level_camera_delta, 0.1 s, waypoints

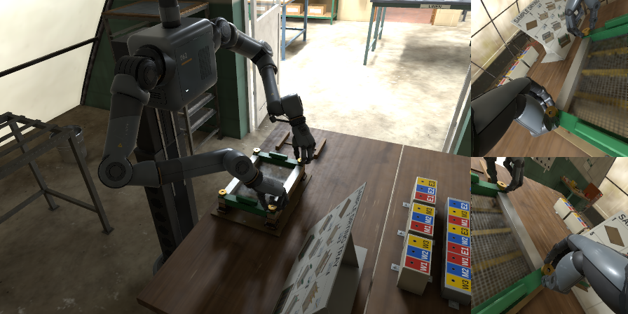R 72 793 852, 0 100 0, 100 0 6, 22, tips 14 27 123, 25 65 125, 6 66 124, -14 43 57. L 208 793 1111, 0 100 1, -41 -1 91, 21, tips 19 -28 123, 25 -67 125, 6 -65 124, -14 -43 56. Base. Camera 893, -4 57 82, 100 6 0

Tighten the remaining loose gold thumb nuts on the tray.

R498498499500501500502t500499500i500502500m500503500r500500500 L499499500500501500502t499501500i500499500m500499500r500501501 B500500500
